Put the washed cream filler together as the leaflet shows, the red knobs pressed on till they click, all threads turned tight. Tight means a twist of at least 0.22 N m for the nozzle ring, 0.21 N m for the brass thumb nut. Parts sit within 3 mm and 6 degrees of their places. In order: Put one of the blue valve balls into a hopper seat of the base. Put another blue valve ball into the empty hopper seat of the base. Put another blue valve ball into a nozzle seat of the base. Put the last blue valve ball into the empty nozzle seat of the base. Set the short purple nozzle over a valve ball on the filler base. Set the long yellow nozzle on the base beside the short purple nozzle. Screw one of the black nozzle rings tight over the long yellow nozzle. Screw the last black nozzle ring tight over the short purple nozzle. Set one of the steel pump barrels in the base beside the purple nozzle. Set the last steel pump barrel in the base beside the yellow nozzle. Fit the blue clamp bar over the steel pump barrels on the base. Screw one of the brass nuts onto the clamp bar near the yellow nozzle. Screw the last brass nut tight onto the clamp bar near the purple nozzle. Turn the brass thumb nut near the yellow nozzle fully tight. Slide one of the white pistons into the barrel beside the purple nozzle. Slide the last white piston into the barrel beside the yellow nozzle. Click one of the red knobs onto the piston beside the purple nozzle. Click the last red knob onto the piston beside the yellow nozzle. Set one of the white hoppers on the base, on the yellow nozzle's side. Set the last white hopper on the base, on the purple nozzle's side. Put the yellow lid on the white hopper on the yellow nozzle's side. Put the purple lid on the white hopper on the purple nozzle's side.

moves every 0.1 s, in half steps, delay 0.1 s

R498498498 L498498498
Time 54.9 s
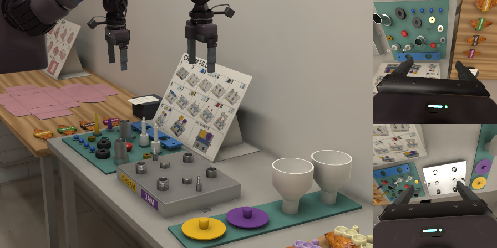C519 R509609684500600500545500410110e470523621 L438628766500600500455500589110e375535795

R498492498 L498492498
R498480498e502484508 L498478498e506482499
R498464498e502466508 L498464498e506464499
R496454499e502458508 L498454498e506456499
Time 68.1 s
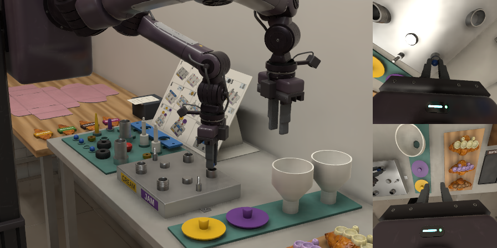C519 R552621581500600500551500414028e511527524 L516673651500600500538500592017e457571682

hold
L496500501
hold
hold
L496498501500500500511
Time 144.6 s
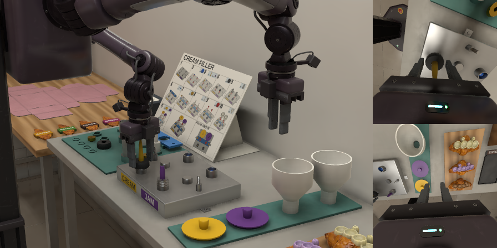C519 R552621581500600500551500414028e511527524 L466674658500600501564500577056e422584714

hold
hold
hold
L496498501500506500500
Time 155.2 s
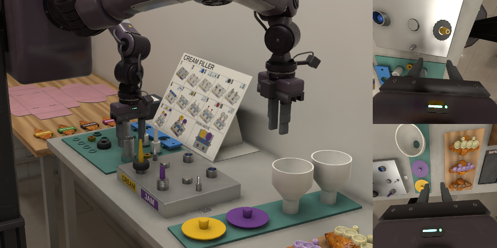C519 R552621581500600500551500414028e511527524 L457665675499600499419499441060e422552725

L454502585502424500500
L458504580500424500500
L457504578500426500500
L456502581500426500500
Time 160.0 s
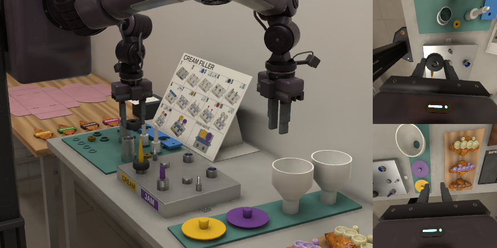C519 R552621581500600500551500414028e511527524 L460649672500600501587500549046e415555727

L542478418498428500500e599462447
L544478415500430500500e592476440
L543480413500432500500e584482433
L543486413500440498500e573498430
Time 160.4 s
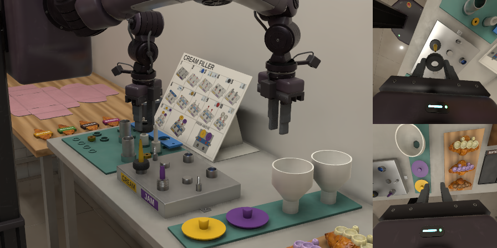C519 R552622581500600500551500414028e511528524 L470645653499600501549500587046e438548715

L543496413500448498500e564514427
L539516420498458500500e553526432
L533532432498470500500
L522548457500482498500
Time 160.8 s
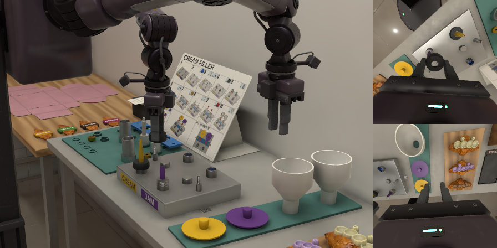C519 R552622581500600500551500414028e511528524 L480646635499600500515500599046e452550699

L508560482500492498500
L499552496
L496534501
L496516501
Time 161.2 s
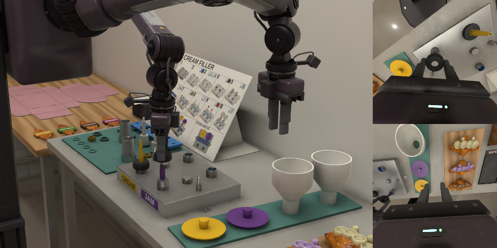C519 R552621581500600500551500414028e511528524 L483658630499600500509500600046e456558692

hold
hold
L498498500
L498500502
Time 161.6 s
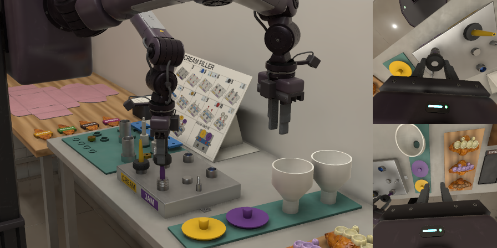C519 R552621581500600500551500414028e511528524 L483659630500600500509500600046e456560692

L496510503
L495520503
L494524501
L498528500
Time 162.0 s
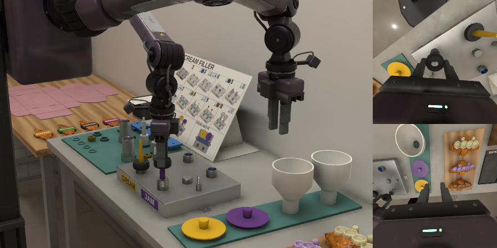C519 R552621581500600500551500414028e511528524 L482662631499600500509500600046e456561692

L498530500e503510487
L496530501
L496526501
L496520501
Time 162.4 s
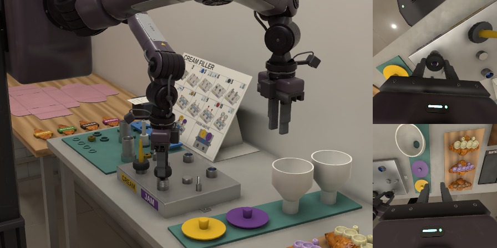C519 R552621581500600500551500414028e511527524 L482669631499600500509500600046e456564690

L498516500
L498516500
hold
hold
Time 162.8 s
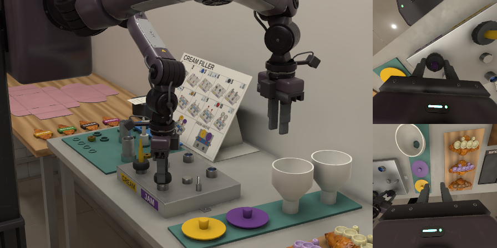C519 R552621581500600500551500414028e511527524 L482673631499600500509500600046e455567689

L498500500
hold
L498500500500506498500
L498500500500544498500
L498500500500588500500e517470482
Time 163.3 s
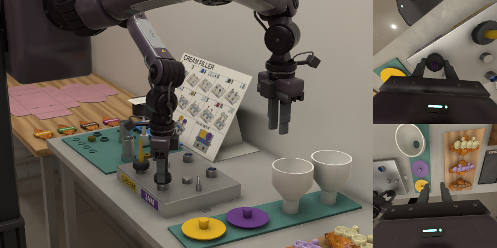C519 R552621581500600500551500414028e511527524 L482673631500600500511500599046e455566689

L498500500500604498500
L498500500500606498500
L498500500500608500500e510480488
L498500500500608500500e503496495
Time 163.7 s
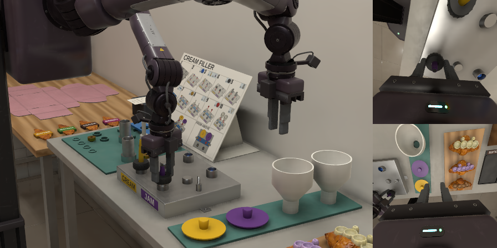C519 R552621581500600500551500414028e511527524 L482673631500600500575500566046e459559685

L498500500500608500500e501504496
L498502500500608500500e501500496
L498502500500608498500e502496498
L498502500500606500500e500500500
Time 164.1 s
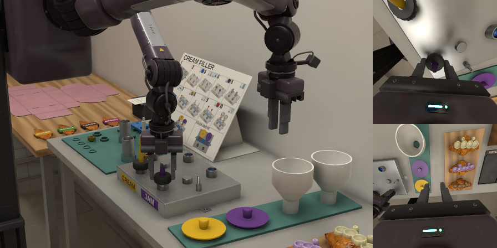C519 R552621581500600500551500414028e511527524 L482673631500600500599500489046e459558685

L498502500500608500500e500508498
L498502500500608498500e501502496
L498502500500608500500e501502496
L498502500500608500500e501504496
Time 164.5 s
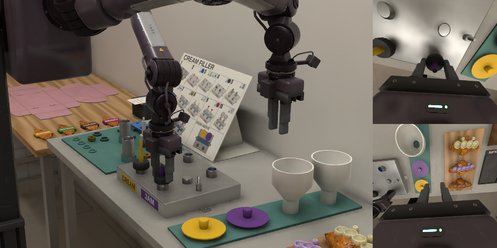C519 R552621581500600500551500414028e511527524 L482673631500600500559500419046e459558685

L498502500500608500500e498504502
L498502500500606500500e500500500
L498502500500606500500e503498493
L498502500500608500500e501502496
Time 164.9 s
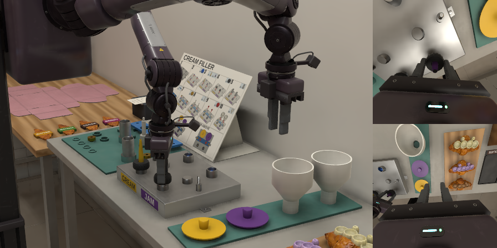C519 R552621581500600500551500414028e511527524 L482673631500600500481500402046e459558685

L498502500500608500500e498510500
L498502500500608500500e498510500
L498502500500608500500e501502496
L498502500500608500500e503500493
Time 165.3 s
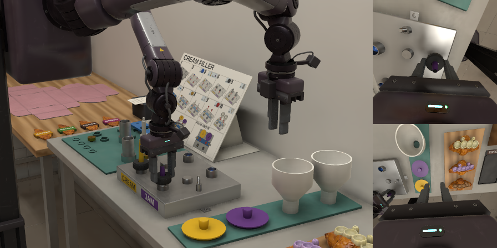C519 R552621581500600500551500414028e511527524 L482674631500600500414500448046e459559685

L498502500500608500500e501504496
L498502500500608500500
L498502500500606500500
L498502500500600500500e513470475
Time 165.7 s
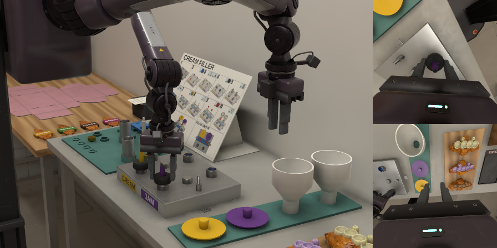C519 R552621581500600500551500414028e511527524 L482674631500600500404500528046e460557683

L498502500500562500500
L498502500500520500500
hold
hold
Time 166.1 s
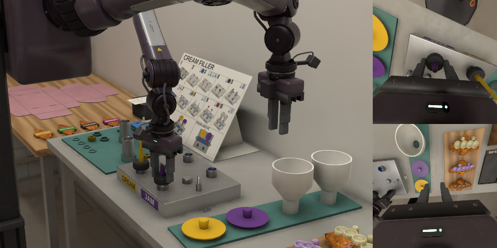C519 R552621581500600500551500414028e511527524 L482674631500600500428500569046e462552680

L498502500500500500510
hold
hold
hold
hold
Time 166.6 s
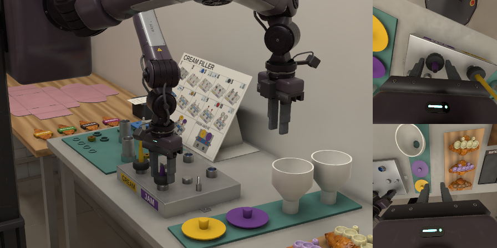C519 R552621581500600500551500414028e511527524 L482674631500600500428500570054e462552680

hold
L496498501500476500500
L496498501500432500500
L496498501500404500500
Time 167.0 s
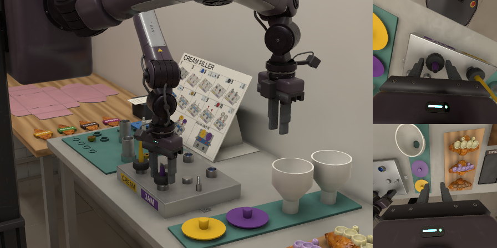C519 R552621581500600500551500414028e511527524 L483674631500600500426500568056e462553681

L498498500500398500500
L496500501500398500500
L496500501500396500500
L498498502500396500500
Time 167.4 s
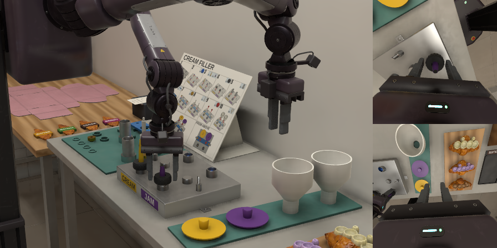C519 R552621581500600500551500414028e511527524 L482674630499600500400499493056e458561686

L498498500500396500500
L496498501502396500500
L496500501502396500500
L498500500500396500500
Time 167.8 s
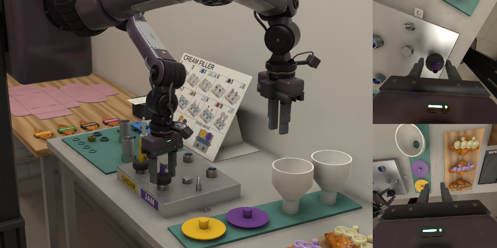C519 R552621581500600500551500414028e511527524 L482674631499600500436500423056e454570690

L498500500500398500500
L496498501500398498500
L496498501502396498500
L498498500500396500500
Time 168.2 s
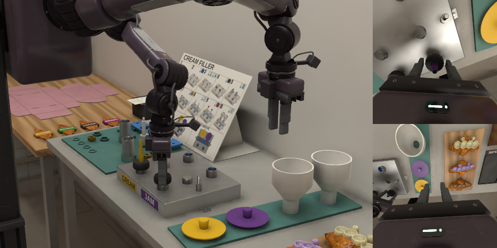C519 R552621581500600500551500414028e511527524 L483674630500600499500499400056e449578691

L498500500500398500500e495510497
L496500501500398500500e504496497
L498498500500396500500e504498497
L496498501500396500500e504498497
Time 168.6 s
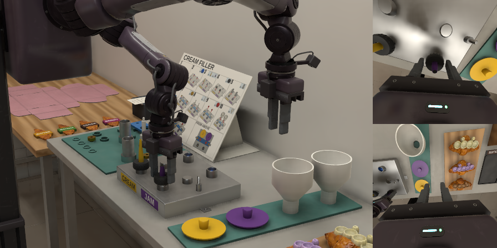C519 R552621581500600500551500414028e511527524 L482674630500600500578499438056e447581691

L498498500500396500500e501500496
L498498500500396500500e503498495
L496500501500396500500e504498497
L496498501500396500500e502500498
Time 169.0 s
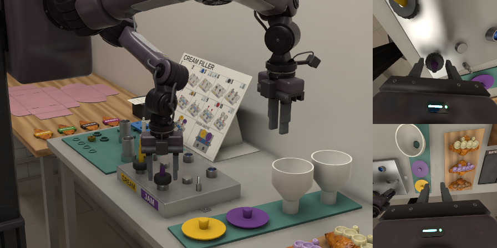C519 R552621581500600500551500414028e511527524 L483674630500600500599500513056e447581691

L496498501500396500500e504498497
L498498502500420500485e504496497
L498498500500462500500
hold
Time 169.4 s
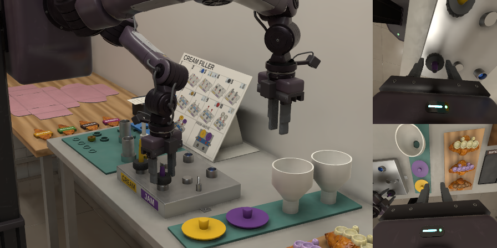C519 R552621581500600500551500414028e511527524 L483674631500600500565500576056e448580691

L496500501
hold
hold
L496500501500526500500
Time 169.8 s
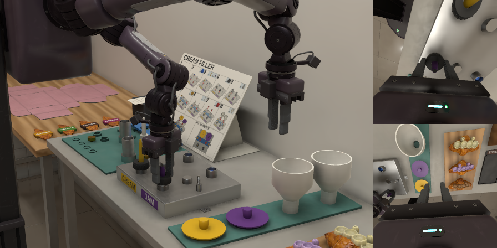C519 R552621581500600500551500414028e511527524 L483674631500600500562500578046e448581691

L496500501500570500500
L496500501500598500500
L498500500500606500500e523464493
L498500500500608500500
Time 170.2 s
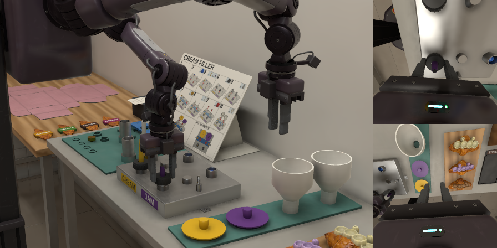C519 R552621581500600500551500414028e511527524 L482674630500600500594500534046e450577691

L498500500500608500500
L498500500500608500500
L498500500500608500500e521460485
L498500500500608500500
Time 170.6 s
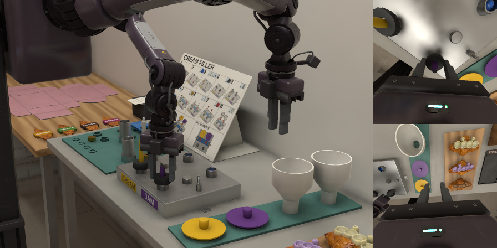C519 R552621581500600500551500414028e511527524 L482674631500600500588500453046e454569689

L498500500500608500500
L498500500500608500500
L498500500500608500500e513474483
L498500500500608498500e506490491
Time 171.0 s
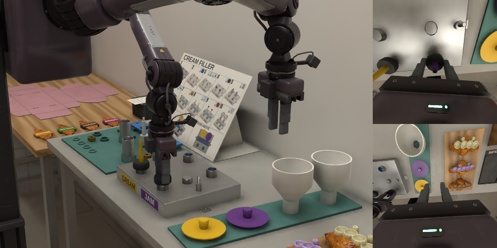C519 R552621581500600500551500414028e511527524 L482674631500600500524500403046e458561686

L498500500500608498500e505492493
L498500500500608500500e502498498
L498500500500608500500e500506498
L498500500500608500500e501502496
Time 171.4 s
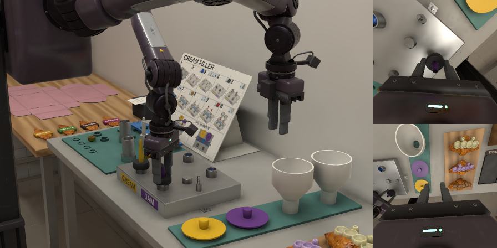C519 R552621581500600500551500414028e511527524 L482674631500600500444500417046e459558684

L498500498500608500500e503498493
L498500498500608500500e500506498
L498500498498608500500e497508505
L498500498498608500500e497506505
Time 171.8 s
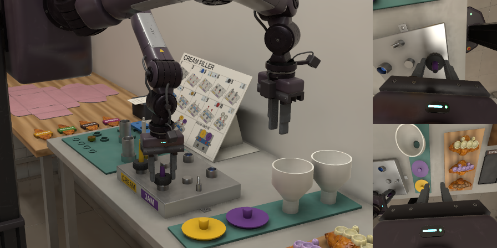C519 R552621581500600500551500414028e511527524 L482674631500600500401500485046e459559684

L498500498500608500500
L498500498500608500500
L498500498500608500500e513470475
L498500498500582500500
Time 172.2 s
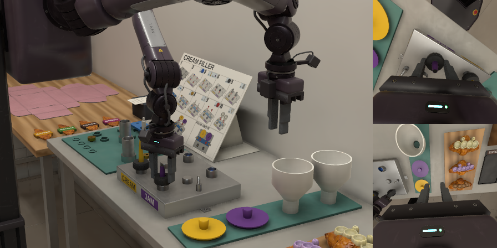C519 R552621581500600500551500414028e511527524 L482674631500600500423500563046e461555682

L496500499500538500500
hold
hold
hold
